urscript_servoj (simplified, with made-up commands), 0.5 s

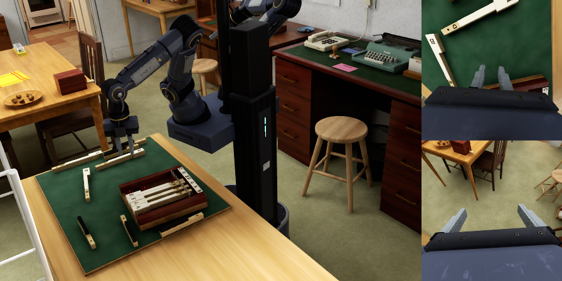R joints 13 -44 -14 137 13 36 119, 296 -308 247, 80 14 -59, 23 -97 9, 110. L joints 1 -34 -81 102 -39 65 63, -62 571 105, 0 1 -100, -66 -75 0, 27. Torso joints 462. Base. Camera -1220 1289 844, 63 -61 -48, -73 -68 -9
right: servoj([0.2204, -0.7659, -0.2453, 2.3931, 0.2349, 0.6359, 2.0806])
right: rq_move(0)
left: servoj([0.0240, -0.5968, -1.4085, 1.7796, -0.6813, 1.1418, 1.0946])
left: rq_move(192)
set_torso([0.462])
set_base([0.000, 0.000, 0.0000])

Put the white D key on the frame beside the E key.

left: servoj([-0.0404, -0.6308, -1.3200, 1.8302, -0.7571, 1.1765, 0.8787])
set_base([0.000, 0.000, -0.0003])
